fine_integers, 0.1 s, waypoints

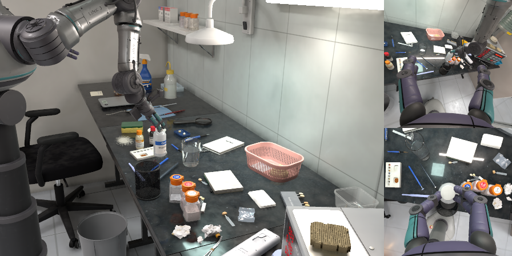R 258 -345 973, 46 -28 -84, -53 -85 -1, 14, tips 0 -13 96, 8 13 97, -8 11 97. L 238 -69 1172, 29 -88 -38, -86 -41 30, 83, tips 0 50 96, 8 -49 97, -8 -49 97. Camera -661 -834 1354, 87 36 -35, 39 -92 1
25804,-34550,97257,27678,-7907,8154,1448,0,-1342,9603,760,1327,9675,-760,1146,9661,23788,-6936,117189,18890,-9421,9911,8320,0,5004,9598,760,-4936,9670,-760,-4936,9670

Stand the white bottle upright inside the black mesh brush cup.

25020,-33380,96719,27699,-7903,8119,34,0,-493,9292,760,514,9400,-760,669,9496,23761,-6913,117217,18888,-9421,9913,8320,0,5004,9598,760,-4936,9670,-760,-4936,9670
